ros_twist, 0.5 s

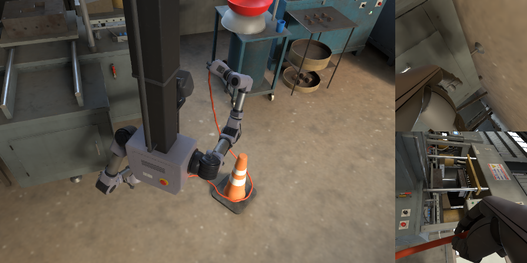R 585 -9 1001, 75 51 -42, -28 82 50, 4, tips 20 42 121, 22 62 126, 5 61 125, -11 37 59, -27 36 55. L 33 486 257, -82 55 -15, -57 -80 19, 96, tips 15 12 123, 26 -105 124, 5 -106 125, -16 -106 122, -40 -102 103. Base. Camera -795 -486 2003, 64 25 -72, 40 -91 4

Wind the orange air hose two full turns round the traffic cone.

right_twist: {linear: {x: -0.282, y: -0.032, z: -0.066}, angular: {x: 0.07, y: -0.05, z: 0.57}}
right_gripper: {position: 0.000}
right_thumb: {thumb_x: 0.000, thumb_y: 0.000, thumb_z: 0.000}
right_index: {index_x: 0.000, index_y: 0.000, index_z: 0.000}
right_middle: {middle_x: 0.000, middle_y: 0.000, middle_z: 0.000}
right_ring: {ring_x: 0.000, ring_y: 0.000, ring_z: 0.000}
right_little: {little_x: 0.000, little_y: 0.000, little_z: 0.000}
left_twist: {linear: {x: 0.000, y: 0.000, z: 0.000}, angular: {x: 0.00, y: 0.00, z: 0.00}}
left_gripper: {position: 0.096}
left_thumb: {thumb_x: 0.000, thumb_y: 0.000, thumb_z: 0.000}
left_index: {index_x: 0.000, index_y: 0.000, index_z: 0.000}
left_middle: {middle_x: 0.000, middle_y: 0.000, middle_z: 0.000}
left_ring: {ring_x: 0.000, ring_y: 0.000, ring_z: 0.000}
left_little: {little_x: 0.000, little_y: 0.000, little_z: 0.000}
cmd_vel: {linear: {x: 0.000, y: 0.000}, angular: {z: 0.000}}
